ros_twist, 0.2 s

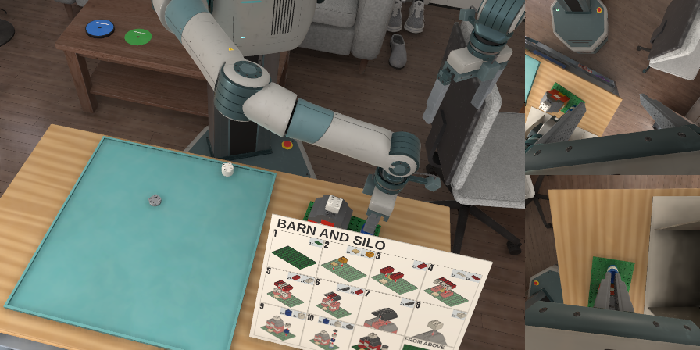R 688 116 83, 0 0 -100, 81 -59 0, 9. L 548 330 288, 0 0 -100, -15 99 0, 128. Base. Camera 1213 -349 1064, -58 20 -79, 26 96 6

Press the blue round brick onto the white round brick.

right_twist: {linear: {x: -0.002, y: 0.000, z: -0.028}, angular: {x: 0.00, y: 0.00, z: 0.00}}
right_gripper: {position: 0.009}
left_twist: {linear: {x: -0.002, y: 0.000, z: 0.001}, angular: {x: 0.00, y: 0.00, z: 0.00}}
left_gripper: {position: 0.128}
cmd_vel: {linear: {x: 0.000, y: 0.000}, angular: {z: 0.00}}
